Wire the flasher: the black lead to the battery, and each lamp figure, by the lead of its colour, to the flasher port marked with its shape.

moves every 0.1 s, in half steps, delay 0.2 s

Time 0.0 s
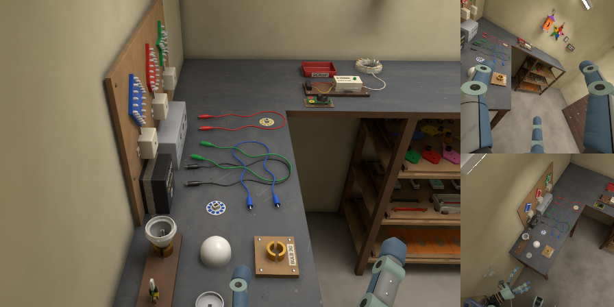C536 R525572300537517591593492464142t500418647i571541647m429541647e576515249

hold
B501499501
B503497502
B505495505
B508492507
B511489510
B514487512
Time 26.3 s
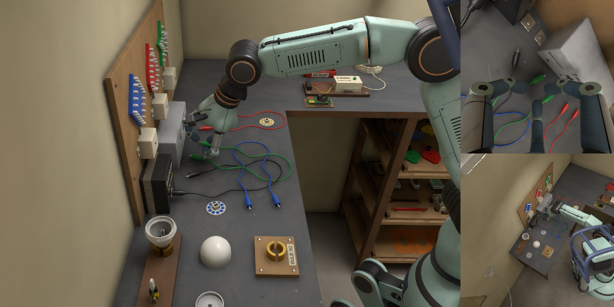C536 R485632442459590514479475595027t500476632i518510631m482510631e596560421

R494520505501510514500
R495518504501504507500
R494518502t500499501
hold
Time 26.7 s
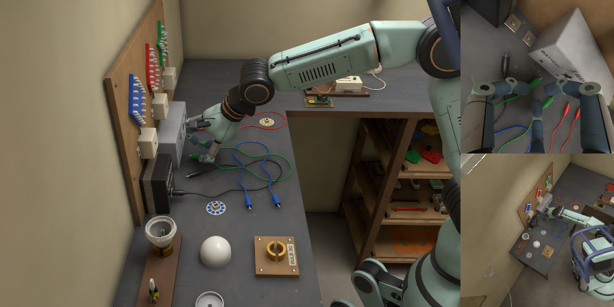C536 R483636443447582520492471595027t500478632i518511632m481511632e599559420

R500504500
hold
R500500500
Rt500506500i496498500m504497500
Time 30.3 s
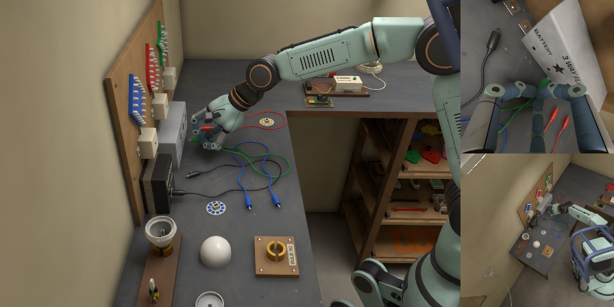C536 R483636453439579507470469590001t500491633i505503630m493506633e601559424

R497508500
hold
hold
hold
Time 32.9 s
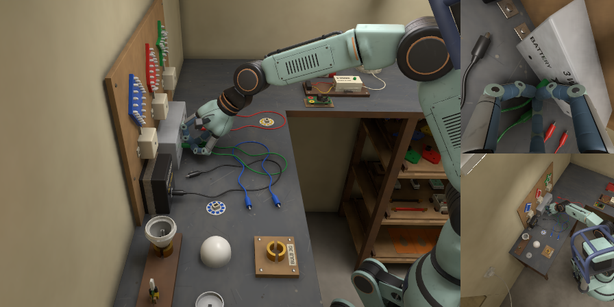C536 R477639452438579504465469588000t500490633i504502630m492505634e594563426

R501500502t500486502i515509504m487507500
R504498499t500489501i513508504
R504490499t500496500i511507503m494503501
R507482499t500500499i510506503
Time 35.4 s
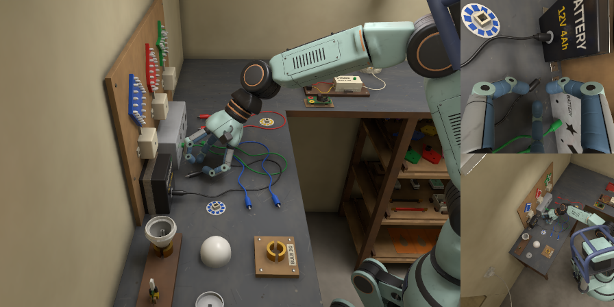C536 R483638429441576471428467560030t500477633i520511633m480512633e598560424

R500516497501502502500
R500522497t500504500
R502520499t500504500i495497500m505497500
R500516500i495497500m505497500
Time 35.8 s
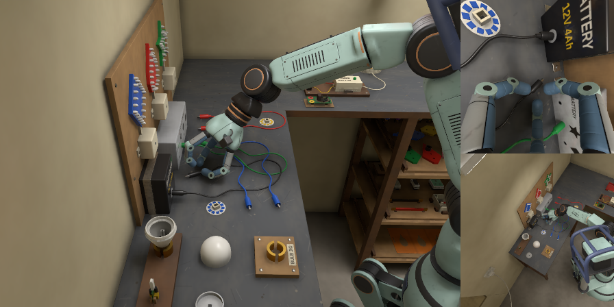C536 R483640429441575472428466561022t500481633i516509633m483510633e597560424

R498510501t500504500i495497500
Rt500504500i495497500m505497500
R498506501t500504500i495497499m505497499
R498506501t500504500i495497499
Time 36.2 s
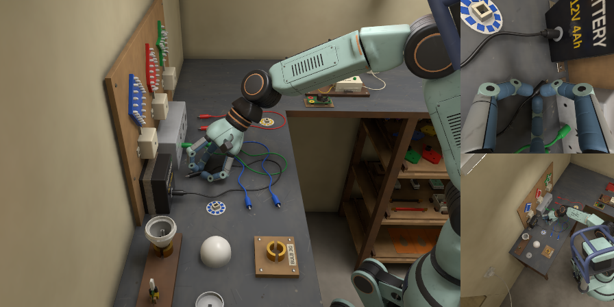C536 R483643429441575472428466561012t500485632i511506633m488507633e597561425

Rt500504500i499500499m501500499
Rt500502499i497499498m503498498
Rt500503497i495498496m504497496
Rt500504497i494497496m506495496
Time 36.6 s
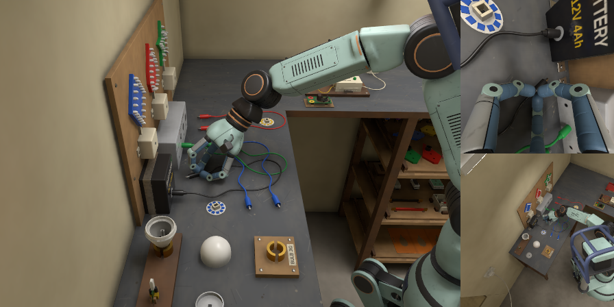C536 R483643429441575472428466561005t500488633i509505633m492506633e596561425

Ri494497497
Rt500505496m507495495
R498500501t500506496i495498497m507494495
R500494500i494497496m508495494
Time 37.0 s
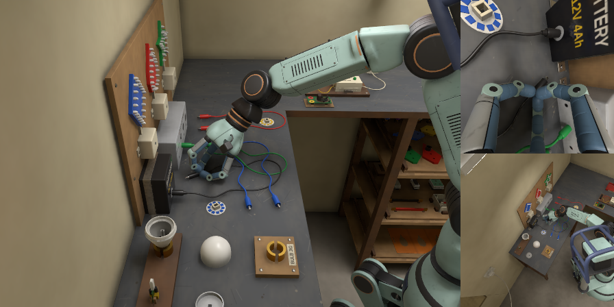C536 R483643429441575472428467561002t500488632i505502630m492505632e596561425

R500486500t500506496m509494493
R503476500t500507496i493497496m510494493
R507472502500502500500t500507495i492497495m511493492
R507472502498508501500t500508495i492496494m511493491
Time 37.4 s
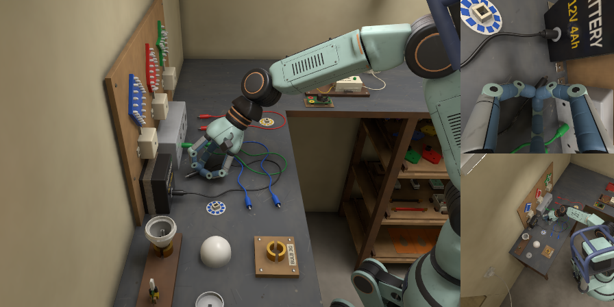C536 R483641429441575472428466561001t500489632i505502630m492505632e597561424

R505474503500514503500t500509494i491496493m512492490
R505476506500520503500i490495493m513492490
R506478511500522503500
R505480516500524503500
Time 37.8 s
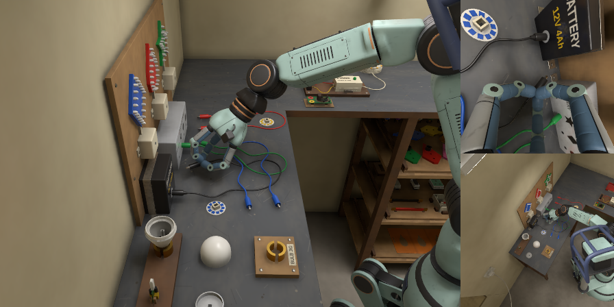C536 R484635430437574476434466567001t500489633i505502630m492505633e601558423

R503484523500528503500t500510493i489495492m514491489
R501496527500530503500
R501506530500532503500
R496516527500530503500
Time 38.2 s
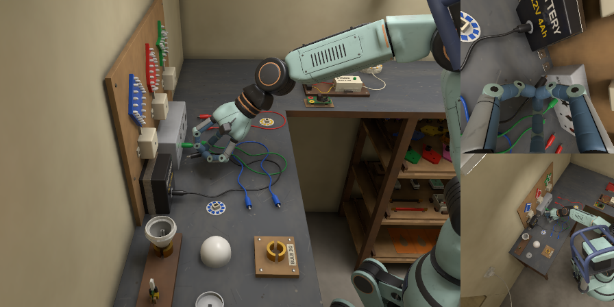C536 R485632434432573489449465578001t500489633i505501631m492505633e606556421

R492524519500526503500
R490524510500520503500
R493520503500514503500
R496518501500508500500
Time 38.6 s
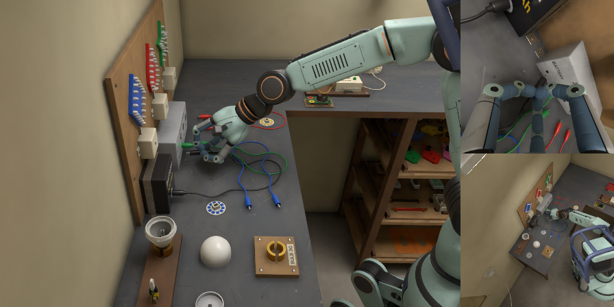C536 R483635440430571503467464588001t500489633i505501631m493505634e606556421

R496516501
R496510501
hold
hold
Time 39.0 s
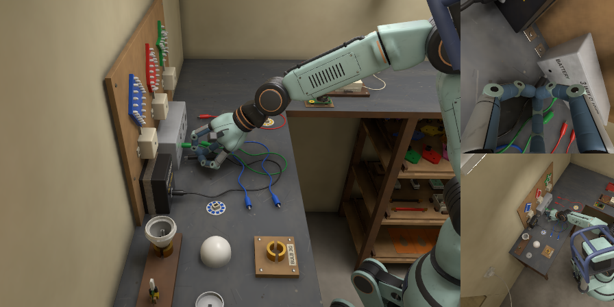C536 R482639440430571506472464589001t500489633i505501631m493505634e604557421

hold
R499500498500504500500
R495498497500510500500
R490496498500512500500
R489498499
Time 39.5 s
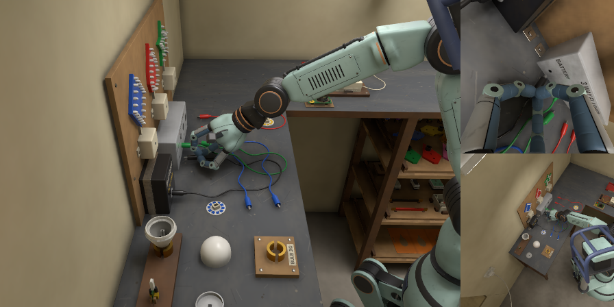C536 R482639440430571508474464590001t500489633i505501631m493505634e603557421

R489500499
R489502499
R487500500
R488500502
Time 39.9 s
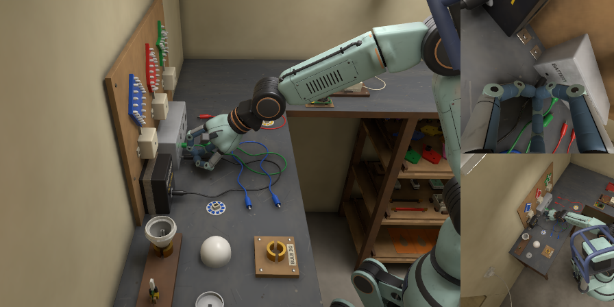C536 R479639440431571511478464591001t500489633i505501631m493505634e602558421

R487502500t500511492i488494491m515491487
R484502500t500512491i487494489m516490485
R483500501t500514490i485493488m518489484
R480500501i485493487m519489483
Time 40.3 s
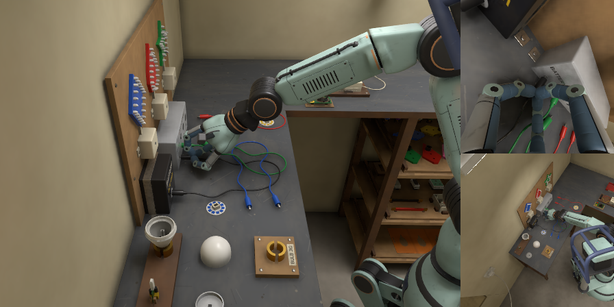C536 R478639440431571511478464591001t500489633i504501631m492505634e600559421

R482502499
hold
hold
R493500501t500508495i492496494m511494492
